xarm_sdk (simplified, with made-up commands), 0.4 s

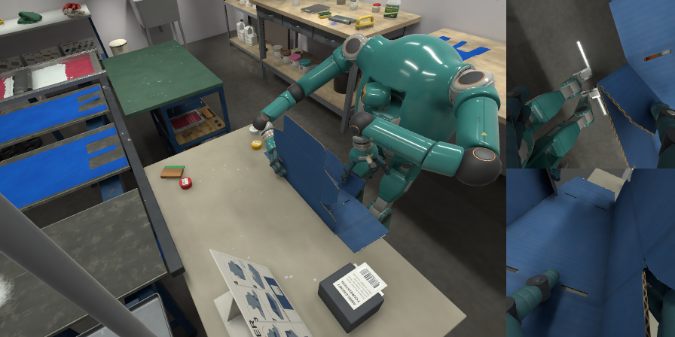R 511 -60 31, 1 88 -48, 92 18 34, 69, tips 0 -43 145, 12 43 147, -12 43 147. L 338 155 73, -20 10 -98, 87 -44 -22, 126, tips 0 76 145, 12 -74 147, -12 -75 147. Base. Camera 979 591 817, -31 -65 -69, -86 50 -9
right.set_servo_cartesian([510.8, -59.9, 31.1, 144.2, -54.0, 131.3])
right.set_gripper_position(466)
right.move_thumb(0.0, -43.1, 145.5)
right.move_index(11.5, 43.2, 146.7)
right.move_middle(-11.5, 43.1, 146.9)
left.set_servo_cartesian([337.5, 155.4, 73.4, -167.2, -0.2, 62.9])
left.set_gripper_position(850)
left.move_thumb(0.0, 75.8, 144.8)
left.move_index(11.5, -73.9, 146.8)
left.move_middle(-11.5, -74.5, 146.6)
base.move(0.0, 0.0, 0.0)

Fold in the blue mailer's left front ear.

right.set_servo_cartesian([510.5, -60.1, 14.6, 143.7, -52.3, 131.3])
right.set_gripper_position(497)
right.move_thumb(0.0, -50.3, 146.1)
right.move_index(11.5, 36.7, 146.3)
right.move_middle(-11.5, 42.9, 146.9)
left.set_servo_cartesian([369.6, 198.8, 120.5, -168.2, -0.2, 62.9])
left.move_thumb(0.0, 75.2, 145.0)
left.move_index(11.5, -73.7, 146.6)
left.move_middle(-11.5, -73.6, 146.4)
base.move(0.0, 0.2, 0.0)
